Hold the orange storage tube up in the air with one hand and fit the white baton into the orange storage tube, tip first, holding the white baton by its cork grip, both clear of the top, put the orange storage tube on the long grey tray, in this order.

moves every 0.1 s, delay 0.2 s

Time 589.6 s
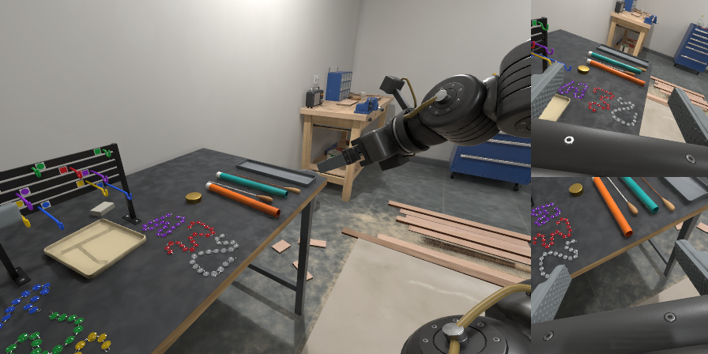C525 R537547369453556568579493560110e626525303 L418538311532507594595496468110e361576219 E457525

hold
E508503
E529511
E560522
E594534
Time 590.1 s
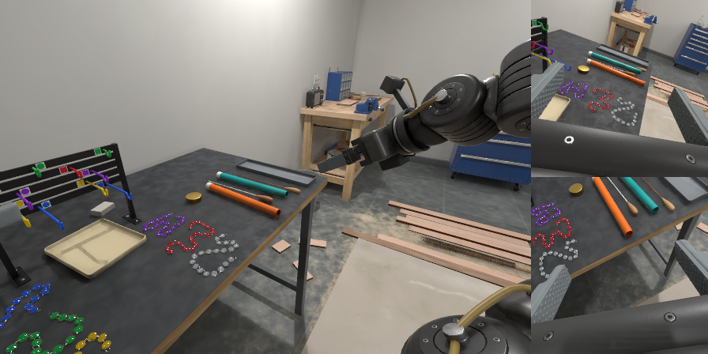C526 R538547369453556568580493560110e626525302 L419538311533507594595496468110e361576219 E457525

E623544
E643551
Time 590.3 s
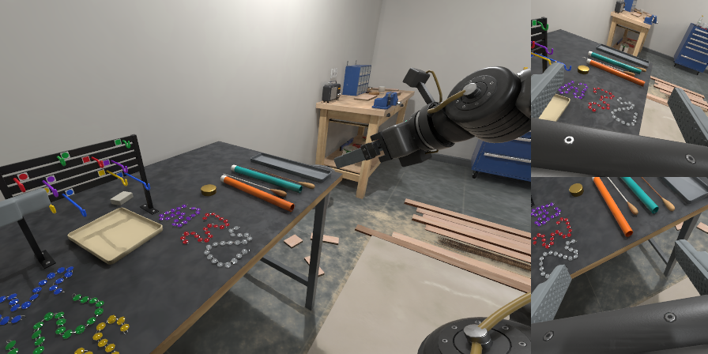C527 R550546365460556572585493553110e632524291 L427537318541507591591496459110e361575232 E462527

E653555
E652555
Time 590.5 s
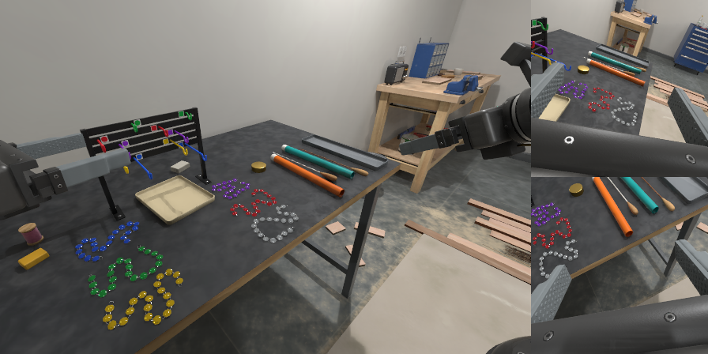C534 R590543344483556581597493524110e646521248 L458534336567507574575496434110e369572274 E480533

E639550
E616542
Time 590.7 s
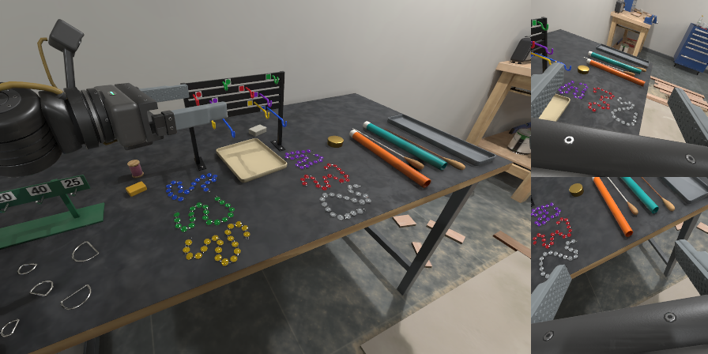C540 R623541309510556582599493492110e645518201 L495532344587507549549496413110e391569314 E499540

E583530
E548517
